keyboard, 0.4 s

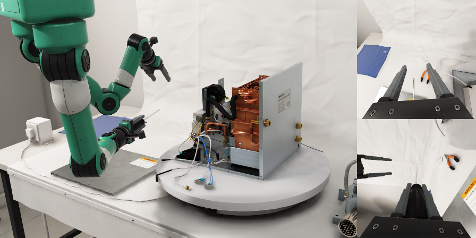R -175 496 1556, 39 -1 92, 1 100 1, 27. L -95 359 1686, 26 69 68, 94 0 -35, 54. Base. Camera 689, -2 30 95, 100 6 0

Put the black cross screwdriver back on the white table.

R> d8 f4 w52 q1 x27 L> a42 f74 s2 k4 q1 j2 x4
